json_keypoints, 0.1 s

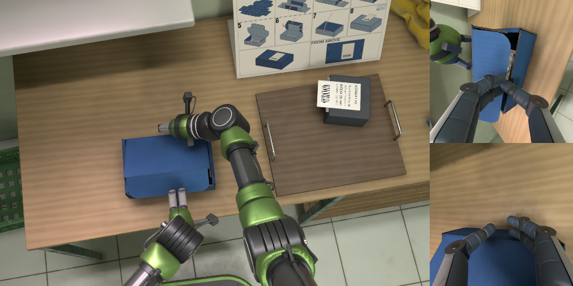R 626 -30 76, 33 28 -90, 5 -96 -27, 21, tips 0 -19 145, 12 18 147, -12 20 147. L 432 -19 125, 76 3 -65, -65 -3 -76, 0, tips 0 7 145, 12 -1 145, -12 -1 146. Base. Camera 212 -87 1354, 27 -3 -96, -12 -99 0
{"right": {"points": [586.0, -63.5, 183.9, 624.9, -10.8, 81.3, 627.1, -50.2, 70.1], "thumb": [0.0, -19.0, 145.2], "index": [11.5, 18.0, 146.7], "middle": [-11.5, 20.3, 146.9]}, "left": {"points": [340.5, -23.0, 202.4, 425.5, -19.5, 117.2, 438.4, -19.0, 132.4], "thumb": [0.0, 6.8, 145.0], "index": [11.5, -1.3, 145.3], "middle": [-11.5, -0.9, 145.9]}, "base": [0.0, 0.0, 0.000]}

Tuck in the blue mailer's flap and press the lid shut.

{"right": {"points": [581.6, -62.4, 180.3, 620.8, -11.5, 77.2, 622.1, -47.8, 66.7], "thumb": [0.0, -18.5, 145.3], "index": [11.5, 17.9, 146.7], "middle": [-11.5, 13.5, 145.7]}, "left": {"points": [349.9, -24.5, 203.9, 434.6, -21.0, 118.3, 447.7, -20.4, 133.8], "thumb": [0.0, -0.2, 142.0], "index": [11.5, 1.7, 144.3], "middle": [-11.5, 2.1, 143.9]}, "base": [-0.1, 0.1, 0.000]}
